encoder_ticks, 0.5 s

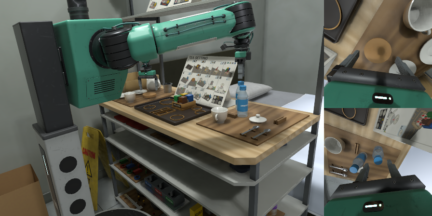R joints 101 33 -108 69 102 -82 98, 730 -262 190, 0 -1 -100, 90 44 -1, 55. L joints 74 59 -85 98 -99 83 -113, 589 362 71, 0 0 -100, -45 89 0, 110. Torso joints 689. Base. Camera -306 -942 427, 58 76 -30, 78 -63 -8
3194,2423,822,2838,3211,1110,3162,55,2895,2714,1082,3162,917,2988,759,110,689,0,0,2048

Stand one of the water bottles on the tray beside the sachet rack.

3166,2423,824,2835,3199,1132,3156,55,2895,2714,1082,3162,917,2988,759,110,689,0,0,2048
